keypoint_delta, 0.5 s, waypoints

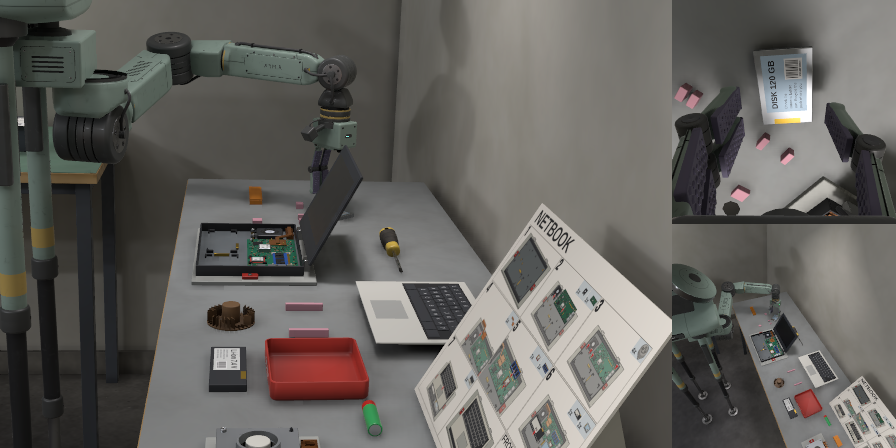R 12 528 2109, -1 100 -1, 69 0 -73, 66. Base. Camera 592, 1 28 96, 100 -4 0

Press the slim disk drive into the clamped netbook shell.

R502514499496500497504500507 B500500500
